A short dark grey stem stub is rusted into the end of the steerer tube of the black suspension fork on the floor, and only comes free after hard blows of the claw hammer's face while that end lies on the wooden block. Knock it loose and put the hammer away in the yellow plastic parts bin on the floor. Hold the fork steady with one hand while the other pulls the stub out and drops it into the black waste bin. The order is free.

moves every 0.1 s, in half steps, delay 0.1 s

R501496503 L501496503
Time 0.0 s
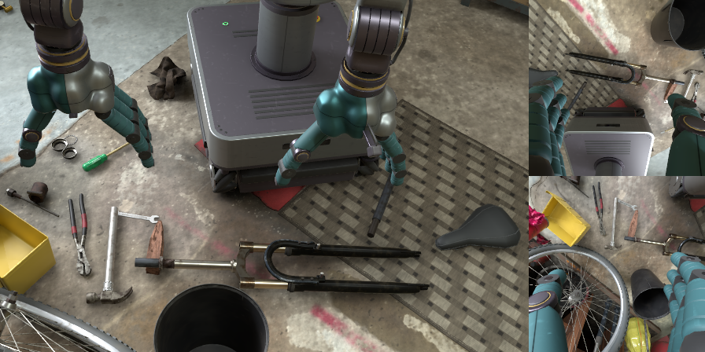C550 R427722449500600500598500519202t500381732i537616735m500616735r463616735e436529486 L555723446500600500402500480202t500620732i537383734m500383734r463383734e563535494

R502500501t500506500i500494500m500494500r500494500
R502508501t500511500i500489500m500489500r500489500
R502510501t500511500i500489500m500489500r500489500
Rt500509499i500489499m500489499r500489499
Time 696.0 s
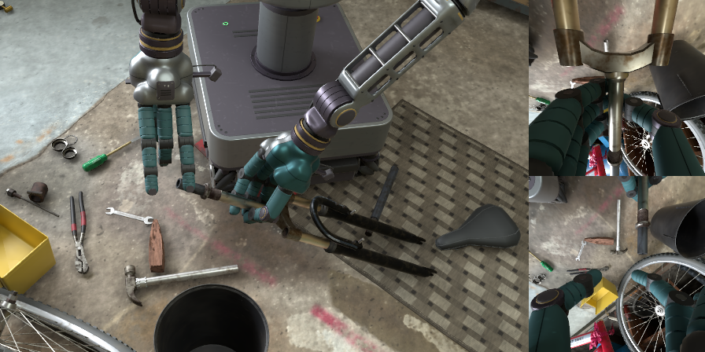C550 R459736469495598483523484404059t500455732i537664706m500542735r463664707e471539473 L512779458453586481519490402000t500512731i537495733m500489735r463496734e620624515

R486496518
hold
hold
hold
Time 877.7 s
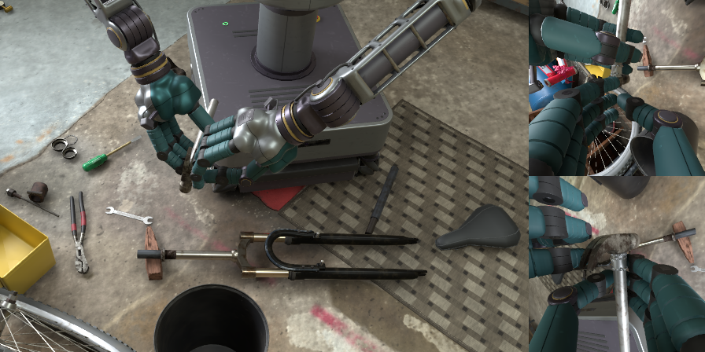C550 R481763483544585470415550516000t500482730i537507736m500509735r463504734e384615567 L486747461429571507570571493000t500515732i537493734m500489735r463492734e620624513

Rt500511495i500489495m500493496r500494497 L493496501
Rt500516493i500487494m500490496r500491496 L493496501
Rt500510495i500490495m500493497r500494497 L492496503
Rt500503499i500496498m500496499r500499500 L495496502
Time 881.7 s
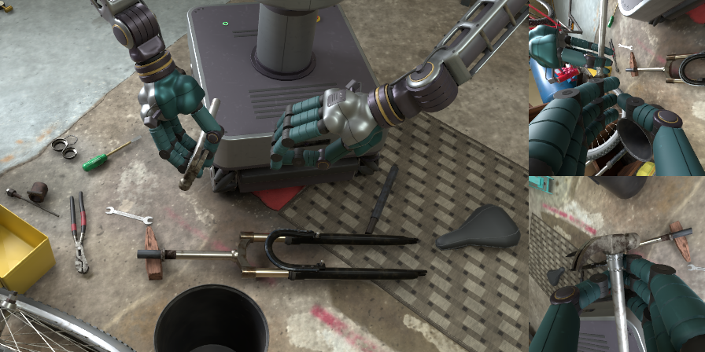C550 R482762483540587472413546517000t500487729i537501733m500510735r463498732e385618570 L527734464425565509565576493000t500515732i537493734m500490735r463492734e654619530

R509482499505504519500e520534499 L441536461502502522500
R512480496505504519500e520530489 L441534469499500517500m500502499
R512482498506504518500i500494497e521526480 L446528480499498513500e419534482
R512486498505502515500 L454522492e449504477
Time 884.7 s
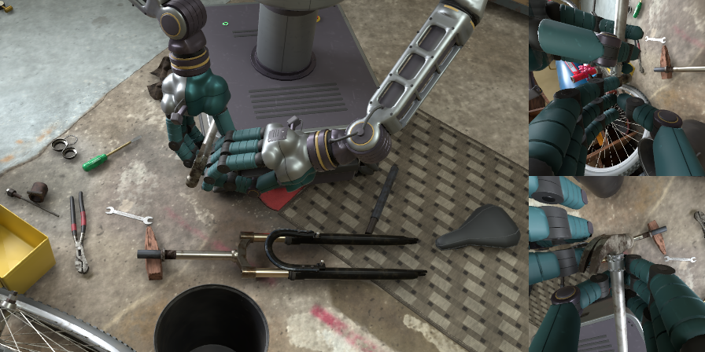C550 R485759482515597479405520524000t500488729i537500733m500510736r463497731e392627562 L492746458414550512549587493000t500515732i537493734m500489735r463492734e617633519

L492496503
L490496503
L490496503e488496493
L492496503
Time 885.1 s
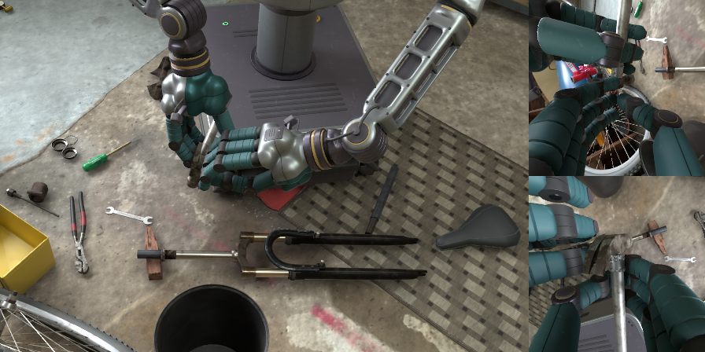C550 R485759482515597479405520524000t500488729i537500733m500510736r463497731e392627562 L490746458414550512549587493000t500515732i537493734m500489735r463492734e616633519

L495496502
hold
hold
hold
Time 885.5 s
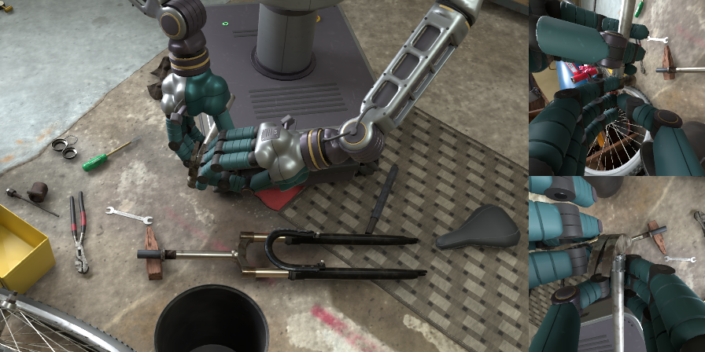C550 R485759482515597479405520525000t500488729i537500733m500510736r463496731e392627562 L489746458414550512549587493000t500515732i537493734m500489735r463492734e615632518

L504496500
L511496500
L518496499
L522496500
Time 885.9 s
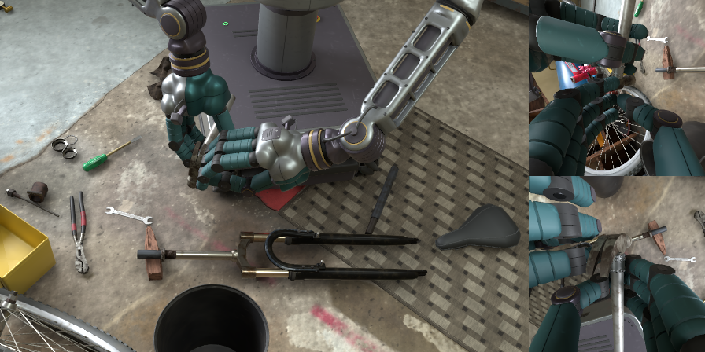C550 R485759482515597479405520524000t500488729i537499733m500510736r463496731e392627562 L489746458414550512549587493000t500515732i537493734m500489735r463492734e616632518

Rt500512494 L527496498
L532496496
L539496494
L538496496
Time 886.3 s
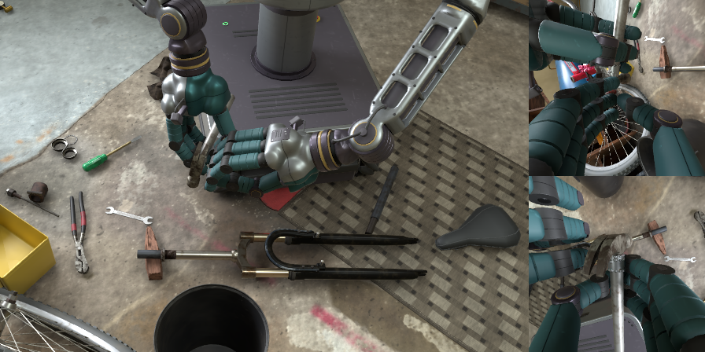C550 R485759482515597479405520524000t500488729i537499733m500510736r463496731e392627562 L494746457414550512550587493000t500515732i537493734m500489735r463492734e619632519

L525496497
hold
L499496502
hold
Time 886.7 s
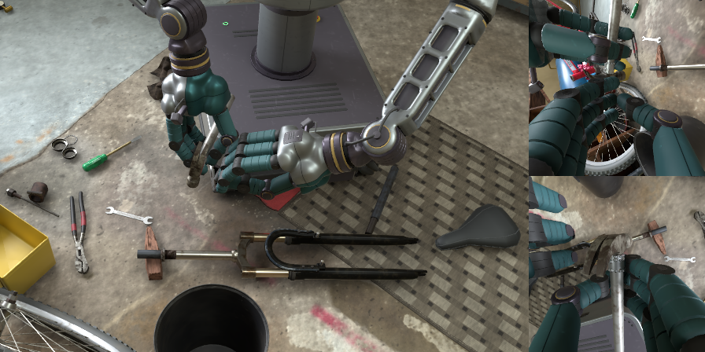C550 R485759482515597479405520524000t500488729i537499733m500510736r463496731e392627562 L500746457414550512549587493000t500515732i537493734m500489735r463492734e621632519

Rr500498499
R487496499 L506494502499500497500
R465500496501498498500 L511490505498500495500
R440504493503498497500e477462499 L519488506497498492500e530482500
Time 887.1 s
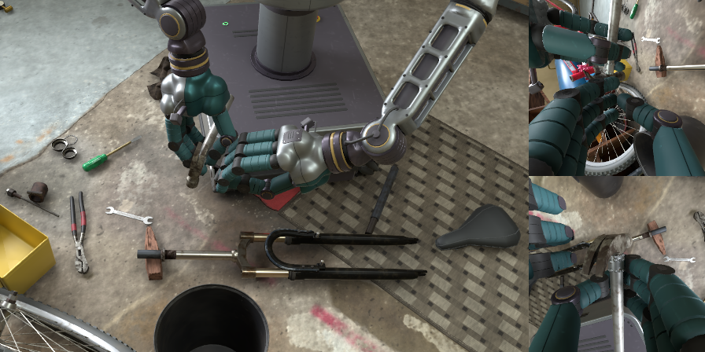C550 R484759482515597479405520524000t500488729i537499732m500510736r463496731e392627562 L500746457415551512550586493000t500515732i537493734m500489735r463492734e622631519

R426506491505498493500e474456500 L523486507496498490500e539478501
R424508490505498493500e476456496 L527482507496498488500e542470498
R424510490504498495500e480458492 L532478507495498485500
R434516492503498497500e487470488 L536478508493498484500
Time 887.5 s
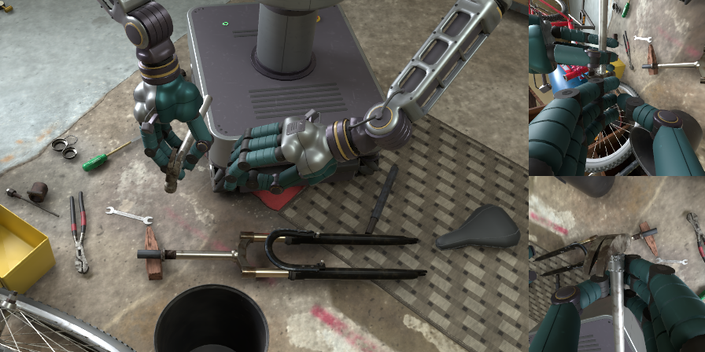C550 R470762480519597483406523524000t500488729i537499732m500510736r463496731e387619562 L505744458419558508557581492000t500515732i537493734m500489735r463492734e630626519

R442524494503500497500e495482487 L536478513494500482500
R452532496501500498500e501498487 L538478513496500483500
R460540497501500498500e509510489 L539476510496498483500
R470548499e515524489 L541478510494498482500e520432478
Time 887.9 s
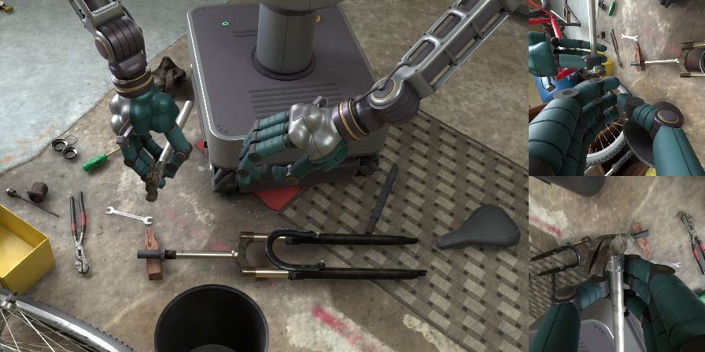C550 R459769478523596486406525524000t500488729i537499732m500510736r463496731e385615559 L512740460426568504567573490000t500515732i537493734m500489735r463492734e639612515

R481556499e523536490 L537476511494500482500e510430476
R491564501499500502500e528544490 L534478512495500481500e496422468
R493568501e532548489 L536478508497500481500e483410463
R495570502e534552490 L535480510497500481500e473408461
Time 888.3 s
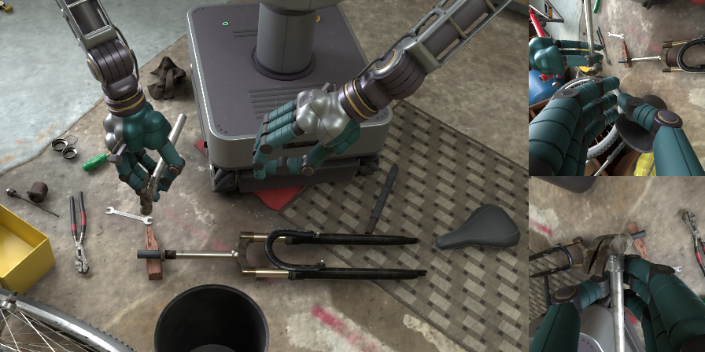C550 R455782478524596487407527524000t500488729i537499732m500510736r463496731e389620557 L520737461436577499576564488000t500515732i537493734m500489735r463492734e643595510

R497568501e535552493 L535480510496500483500e466410462
R497568501e540552493 L530480510496500483500e457414463
R497570503e542552491 L529482508496500483500e451418467
R495570502e545552490 L525484508497500486500e448428470
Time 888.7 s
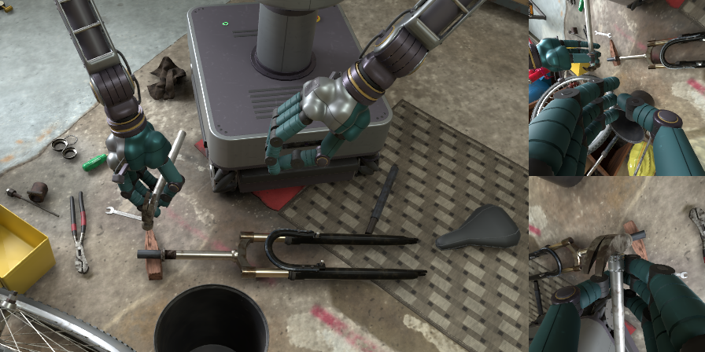C550 R455798477524596487407527524000t500488729i537499732m500510736r463496731e397630554 L527734463445583495583554487000t500515732i537493734m500489735r463492734e637576503

R497570501e546552488 L523486507499500487500e446436474
R495566502e548550489 L522486505498498488500e448444479
R497558503e545548490 L517488505498500488500e451452482
R496546500e541540495 L515488506497500490500e454460486
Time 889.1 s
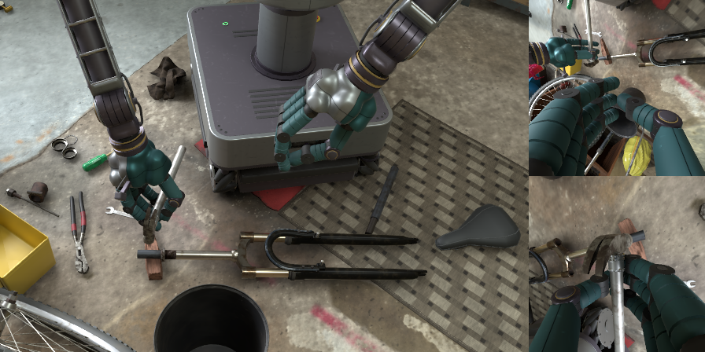C550 R454814477524596487407527524000t500488729i537499732m500510736r463496731e406640551 L532732464452587492587547488000t500515732i537493734m500489735r463492734e628562498

R497532501 L513490505499500491500e460468488
R497518501 L509492504e473480493
Le486494497
hold
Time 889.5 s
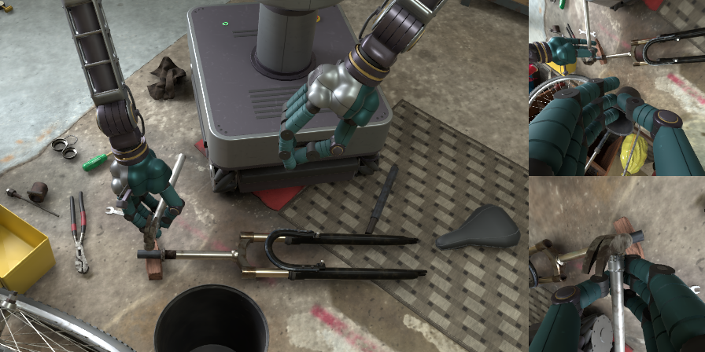C550 R453821477524596487406526524000t500488729i537499732m500510736r463496731e413646551 L535731465456589491589543487000t500515732i537493734m500489735r463492734e621554496

L500496500
Ri500497498
hold
hold
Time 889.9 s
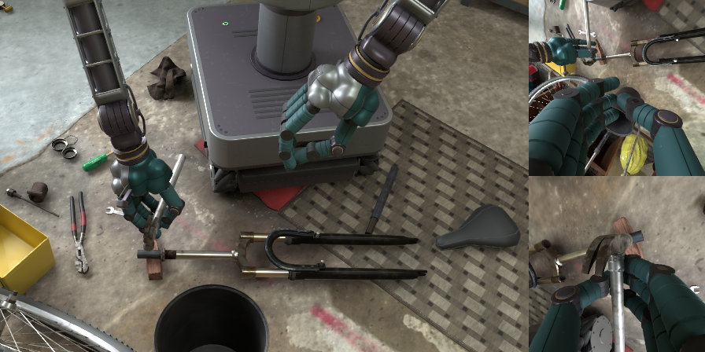C550 R453821477523596486406525524000t500488729i537499732m500510736r463496731e413646551 L535731464456589491589543487000t500515732i537493734m500489735r463492734e620554495

Ri500496498
R499492497
hold
hold
hold
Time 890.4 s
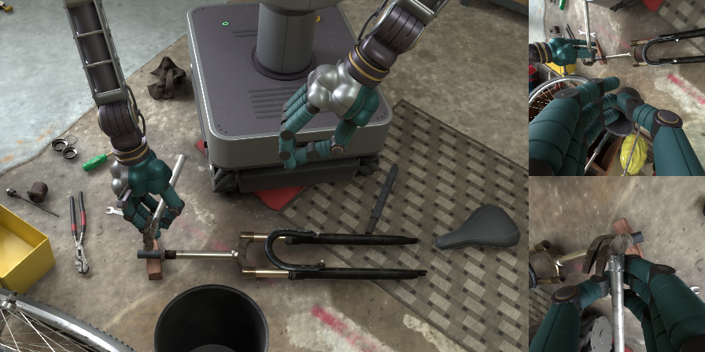C550 R453821477523596486406525524000t500488729i537499732m500510736r463496731e413646551 L535731464456589491589543487000t500515732i537493734m500489735r463492734e620554495

R499494502
R501498503
R500502504
R501504503e511508489
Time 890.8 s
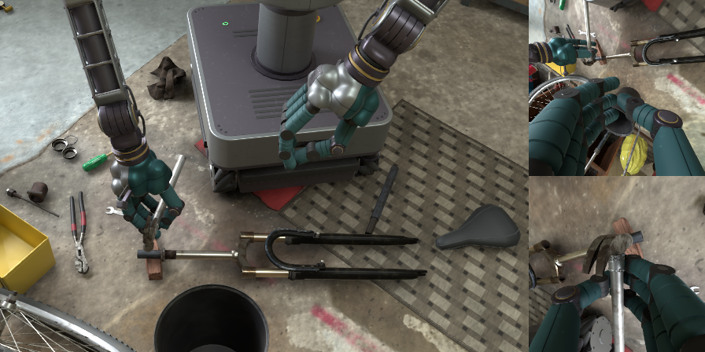C550 R453821477523596486406525524000t500488729i537499732m500510736r463496731e413646551 L535731464456589491589543487000t500515732i537493734m500489735r463492734e620554495

R498504504e510506487
R499504502e510504487
R500504504e510506487
R499504502e512506487
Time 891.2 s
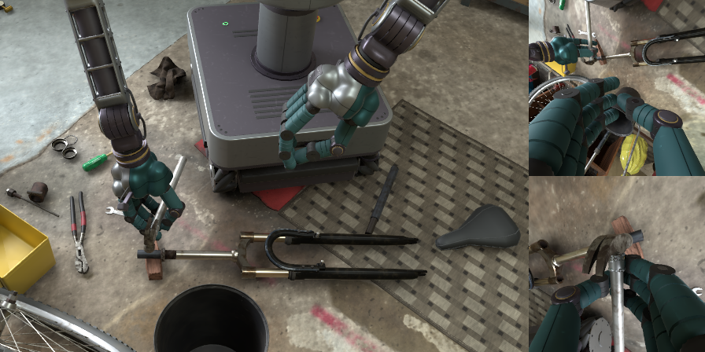C550 R453824478523596486406526524000t500488729i537499732m500510736r463496731e415647549 L535731464456589491589543487000t500515732i537493734m500489735r463492734e620554495

R498504499e511510489
R501502498e510510496
R502502501e510512497
R500502500e512510498
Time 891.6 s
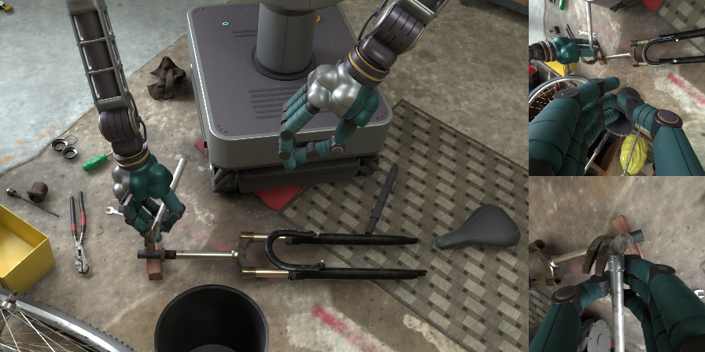C550 R454826478523596486406526524000t500488729i537499732m500510736r463496731e417648548 L535731464456589491589543487000t500515732i537493734m500489735r463492734e620554495

R497502501e512510498
R498502499e512510498
R497504501e512512496
R502492501i500498499e503502499
